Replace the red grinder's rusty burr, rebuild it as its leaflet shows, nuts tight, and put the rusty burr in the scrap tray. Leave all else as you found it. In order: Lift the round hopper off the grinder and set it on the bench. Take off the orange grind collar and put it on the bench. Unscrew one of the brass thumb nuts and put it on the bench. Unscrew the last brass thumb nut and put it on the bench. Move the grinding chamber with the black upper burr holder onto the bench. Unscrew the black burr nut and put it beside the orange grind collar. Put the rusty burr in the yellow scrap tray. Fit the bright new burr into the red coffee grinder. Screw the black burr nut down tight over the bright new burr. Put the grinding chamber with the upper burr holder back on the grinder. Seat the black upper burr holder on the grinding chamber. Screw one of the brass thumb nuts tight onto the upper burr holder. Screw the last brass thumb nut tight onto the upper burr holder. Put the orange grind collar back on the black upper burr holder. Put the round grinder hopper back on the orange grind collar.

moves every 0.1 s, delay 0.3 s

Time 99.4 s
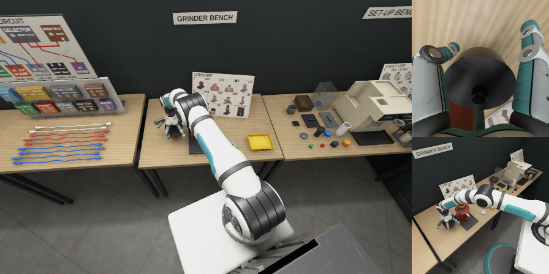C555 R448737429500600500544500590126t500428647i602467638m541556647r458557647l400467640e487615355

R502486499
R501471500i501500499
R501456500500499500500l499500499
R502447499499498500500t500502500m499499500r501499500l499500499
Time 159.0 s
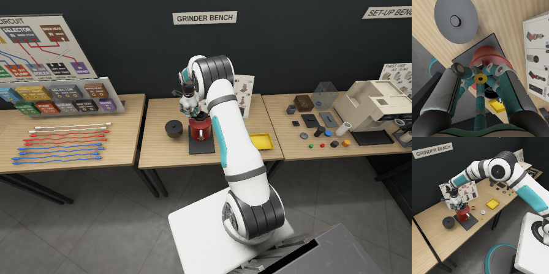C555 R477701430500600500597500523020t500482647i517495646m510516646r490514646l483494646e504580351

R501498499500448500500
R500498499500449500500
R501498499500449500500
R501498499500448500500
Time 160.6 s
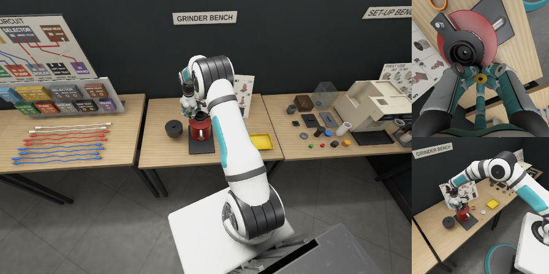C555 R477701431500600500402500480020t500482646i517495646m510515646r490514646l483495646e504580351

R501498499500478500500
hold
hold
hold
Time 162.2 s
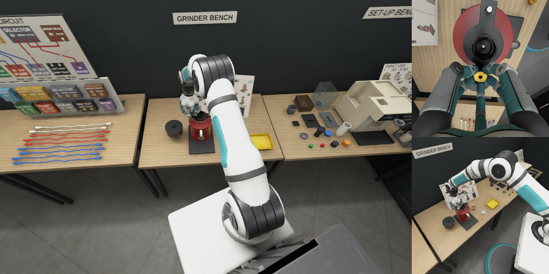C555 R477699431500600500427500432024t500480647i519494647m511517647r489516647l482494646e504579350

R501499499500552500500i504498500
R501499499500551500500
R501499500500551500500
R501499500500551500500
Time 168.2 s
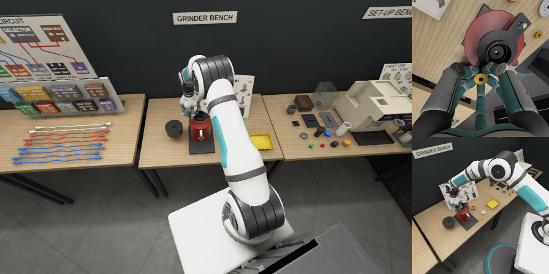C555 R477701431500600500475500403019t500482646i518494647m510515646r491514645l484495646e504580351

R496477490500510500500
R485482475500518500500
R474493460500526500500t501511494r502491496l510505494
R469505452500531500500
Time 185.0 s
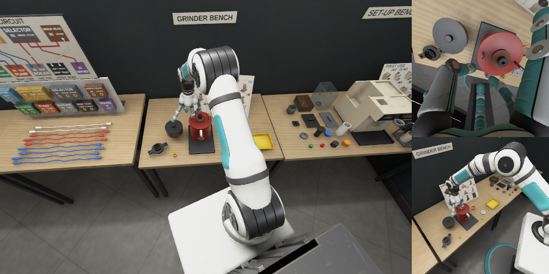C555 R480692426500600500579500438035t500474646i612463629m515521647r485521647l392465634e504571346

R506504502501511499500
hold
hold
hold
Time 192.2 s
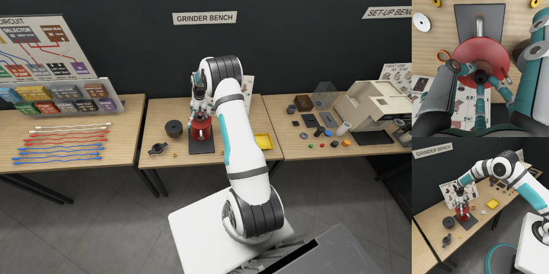C555 R490707431500600500445500583035t500474647i612464630m515520646r485521646l388464630e510581353

R501499499500552500500t500502500i500500499m499499500r501499500l500500499
R501499499500552500500t500503499i500501500m498497499r502497499l501500500
R501499499500551500500t500499501i501500499m500500501r500500501l498500499
R501499499500551500500i504499496m501500500l499500500
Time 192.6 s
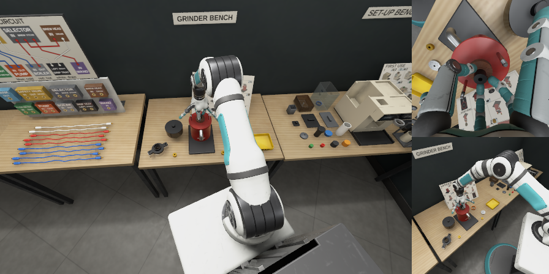C555 R490707432500600500519500598032t500476646i612463630m514520646r486520646l389464630e510581353

R501499499500551500500i504498496m501501500l499500500
R501499499500551500500
R501499499500551500500
R501499499500551500500i501500499
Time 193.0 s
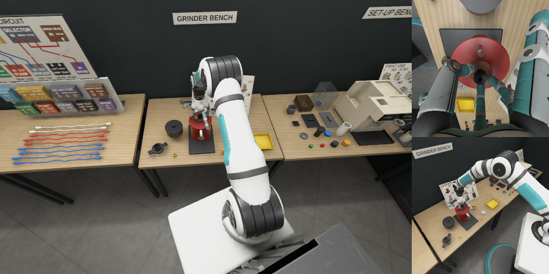C555 R490707431500600500582500557031t500476647i611464631m514519647r487519646l387463629e510581353

R501499499501551500500i501500499
R500499499501551500500
R500499499500551500500
R501499499500552500500
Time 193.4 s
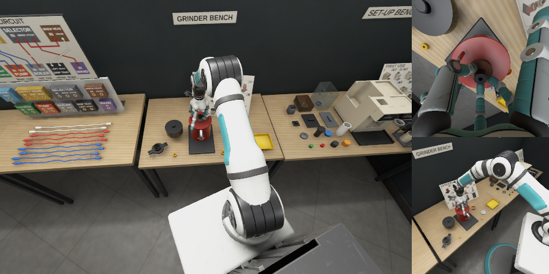C555 R490707431500600500599500483032t500476647i612464630m514519646r486519647l388464630e510581353

R502500499500543500500t500503500m498499501r502497500
R501499499500525500500t500505500m497497501r503495500
R500499499500510500500t500505500m497496500r503495500
R500499500500500500500t500505500m496495500r503495500
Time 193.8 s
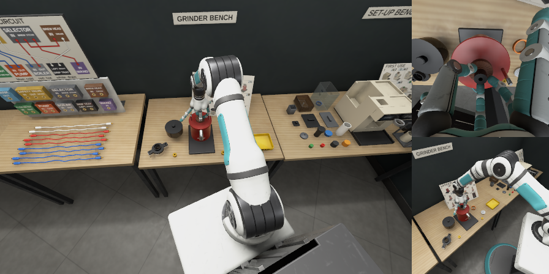C555 R490707431500600500559500420032t500476647i611464631m514519646r486519647l388464630e510581353

R501499499500495500500t500502499m499498499r501498499
R501499499500492500500t500505497i499500500m497496497r503496497l501500501
R501499499500482500500t500508495i496501503m496494495r505494495l505501504
R501499500500465500500i494502505l508502506
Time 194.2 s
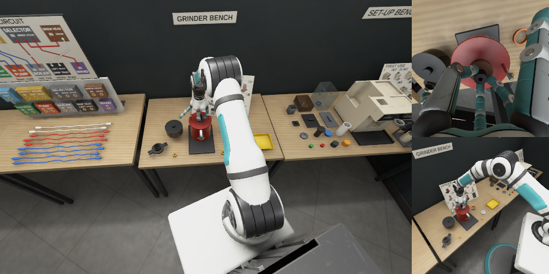C555 R490707431500600500549500413023t500481647i611464631m511516648r489515648l388464630e509581353

R501498500500453500500t500509496i495502504m496493496r506494496l506502505
R501498499500450501500t500509496i497501503m496492497l506502505
R501498499500449501500t500510495i498500501m496491496r507493495l506502504
R501498499500448500500i499500500l506502504
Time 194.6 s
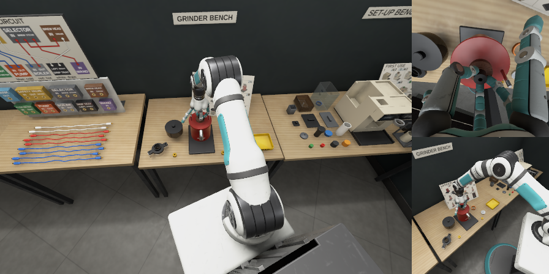C555 R490707431501600500578499437021t500482646i603466637m510516646r489514646l394465635e509581353

R500498499500448500500i498501501l506502504
R500498499500449500500i495502503l507502504
R501498499500449501500i494502503m495491495
R500498499500449501500
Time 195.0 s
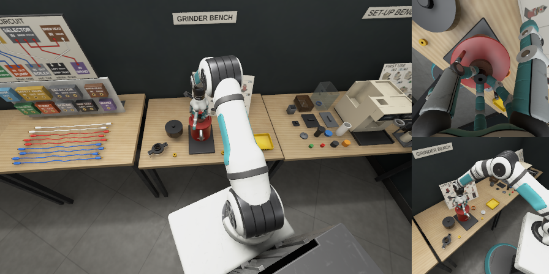C555 R490707431500600500600500510020t500482646i600467640m510516647r489514646l401468640e509581353

R500498499500449500500i495501502l503501502
R500498499500448500500i495502502l503501502
R500498499500448500500
R501498499500449500500r507493495l501500500
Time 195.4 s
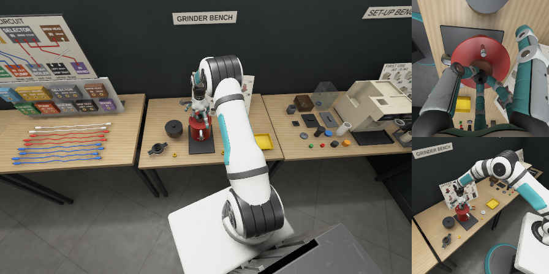C555 R490707431500600500565500576020t500482646i593470643m510516647r489514646l407469643e510581353

R500498499500449500500
R500498499500448500500
R501498499500448500500m496490495l501501500
R501498499500449500500
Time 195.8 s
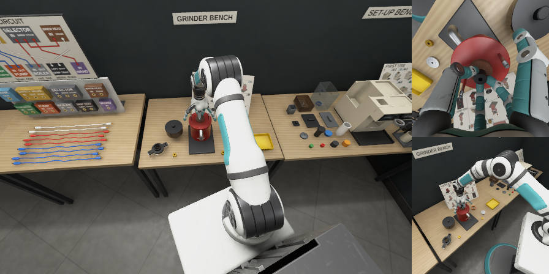C555 R490707431500600500493500600020t500482646i589471645m510516647r489514646l410470645e510581353

R500498499500449500500
R500498499500449500500
R501498499500449500500
R501498499500448500500
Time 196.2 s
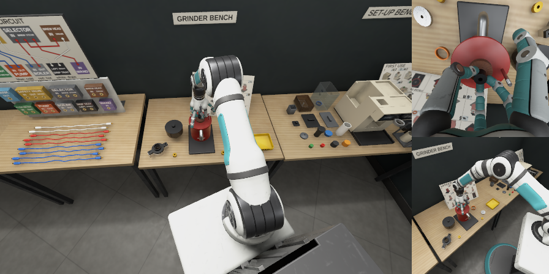C555 R490707431500600500425500566020t500482646i589471645m511515647r489514646l411471645e510581353

R501498499500448500500
R501498499500449500500
R501498499500449500500
R501498499500453500500
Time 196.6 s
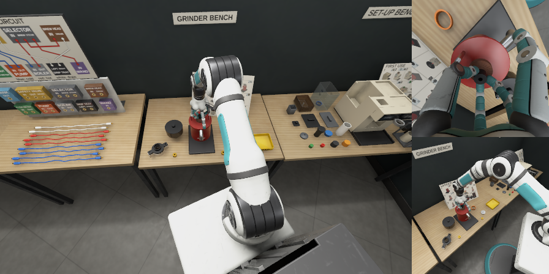C555 R490707431500600500400500494020t500482646i589471645m511515647r489514646l411471645e510581353

R501498499500472500500
hold
R501498499500499500500
hold
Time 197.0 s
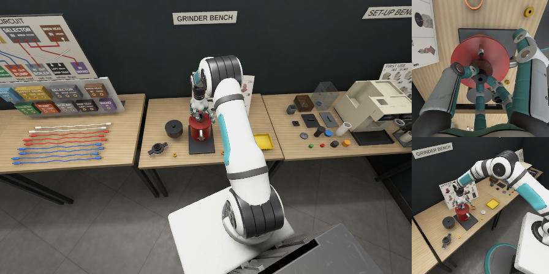C555 R490707431500600500428500431020t500482646i589471645m511515647r489514646l411471645e510581353

Rt500507497m497493497r506496497
R501498499500499500500t500502499m499498499r502499499
Rt500499500m500501500r499500500
R501499499500504500500r499500500
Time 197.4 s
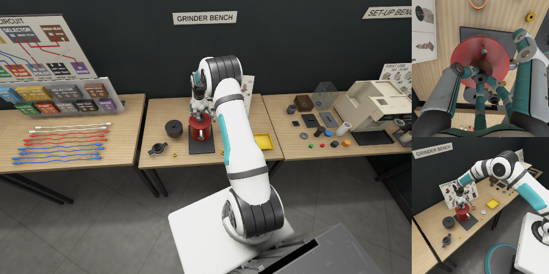C555 R490707431500600500430500429020t500482646i589471645m511515647r489514646l411471645e510581353

R501499499501513500500t500499500m501500500r500501500
R501499499501530500500m501501499r500501499
R501499499500544500500t500497499i502499499m502503499r498503499l498499499
R501499499500550501500t500494499i510497495m503504500r496505499l490497495
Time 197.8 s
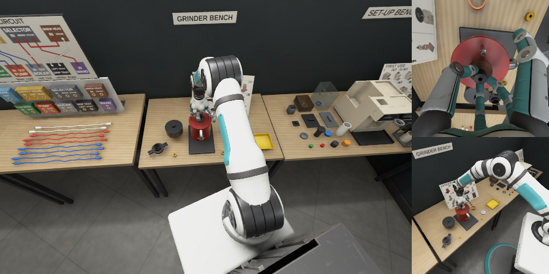C555 R490706431500600500427500432024t500480647i589471645m511517647r488515647l411471645e509581353

R501499499500551500500t500495500i513496493r496505500l487496492
R501499499500551500500i516495490r498503500l487496492
R500499499500551500500i514495490l488496491
R501499499500552500500i510496492l491497493
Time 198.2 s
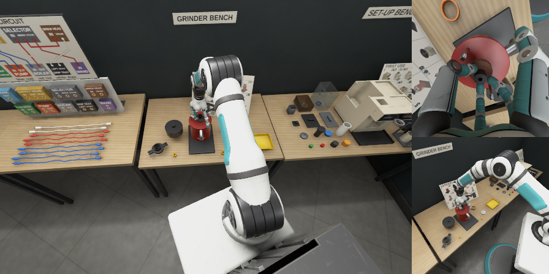C555 R490706431500600500400500490032t500476646i595470642m513520646r486519646l405469642e510581353

R501499500500552500500r500500501l492497494
R500499500500551500500i502499498
R500500499500551500500t500501500i502499498
R500499499500551500500m500499500
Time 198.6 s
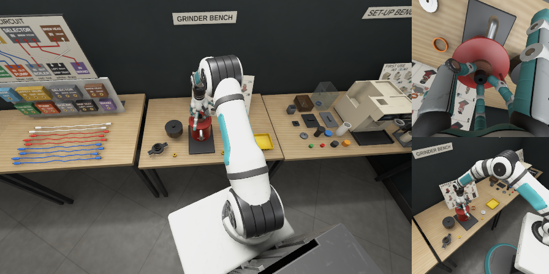C555 R490706431500600500422500563034t500474647i611464631m514518646r485521646l391465633e509581353

R501499499500551500500i501500499r501498499
R501499499500551500500t500504498i499501501m497496498r503496498l502501502
R501499499501552500500t500501500i501500499m499500500r501499500l500500499
R501499499501552500500t500504499i501500499m498498499r502497499l501500501
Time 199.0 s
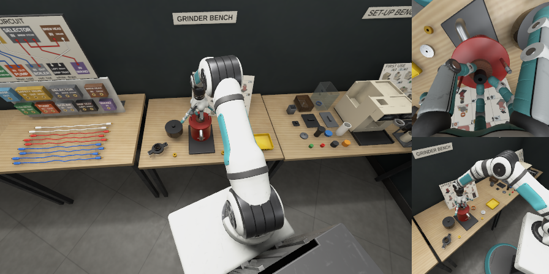C555 R490706431500600500488500599035t500475647i612463630m514520647r485521647l387463629e509581353

R501499499500551500500t500499501i503499497m501501501r500501501l498499499
R501499500500551500500
R501499500500551500500
R501499499500551500500r498501500
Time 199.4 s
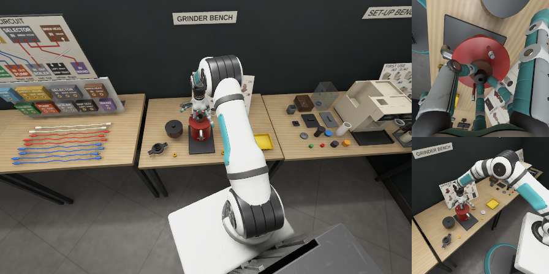C555 R490706431500600500561500579029t500478646i610464632m513518646r487518646l388463630e509581353

R501499499501551500500r499500500
R501499499501551500500
R500499499500551500500
R500499499500551500500
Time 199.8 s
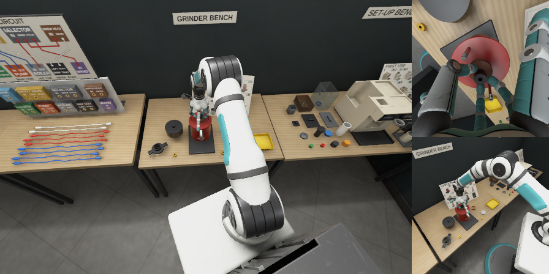C555 R490706431500600500599500514031t500476647i611464631m514519647r486519646l388463630e509581353

R501499499500551500500
R501499499500550500500t500501500m499500500r501499500l499500499
R501499499501537500500t500504500m497497500r503496500
R501499499501518500500t500505500m497496500
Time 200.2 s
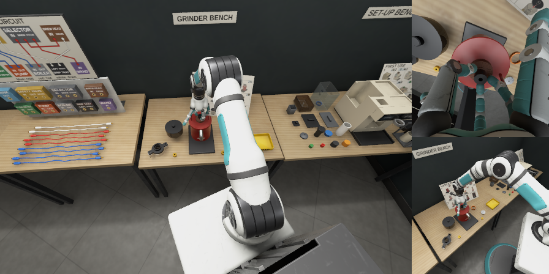C555 R490706431500600500581499441031t500476647i611464631m514518646r486519647l388463630e509581353

Rt500505500m497496500r503496500
R501499499500498500500t500505500m497496500r503496500
R501499499500494500500t500503498i502499498m499498498r502498498
R500499499500490500500t500507496i499500500m497495496r504495496l501500501
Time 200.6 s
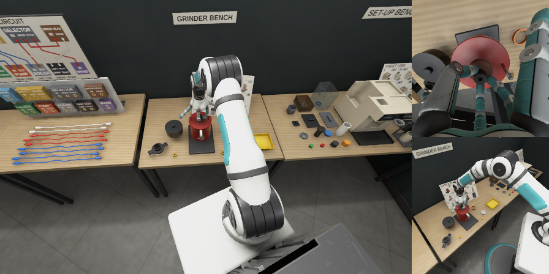C555 R490706431500600500547500412024t500480647i611464631m511516647r488516647l389464631e509581353

R500499499500476500500t500511493i496501504m495492494r506492494l504501504
R501499499500459500500i493502506l507502506
R501498499500450500500t500510495i494502505l507503506
R501498499500449500500i494502504l506502505
